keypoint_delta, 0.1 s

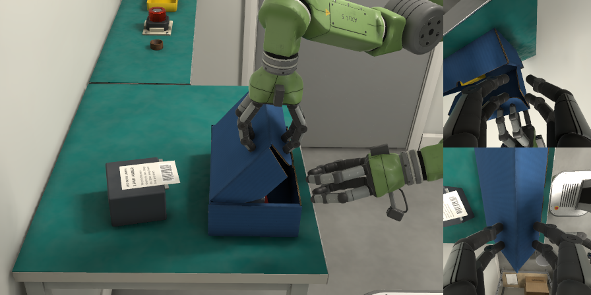R 97 562 829, -6 100 0, 100 6 1, 49, tips 18 -30 146, 18 35 146, -18 34 146, -18 -30 146. L 186 615 764, -93 34 10, -24 -40 -89, 27, tips 19 22 147, 18 -21 147, -18 -22 147, -18 22 147. Base. Camera 749, 1 57 82, 100 -2 0

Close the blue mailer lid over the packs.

R510509501500496500464502499t500504499i500491499m500493499r500506499 L495491495503518509516525511t500500500i500500501m500500500r500500500 B500500500
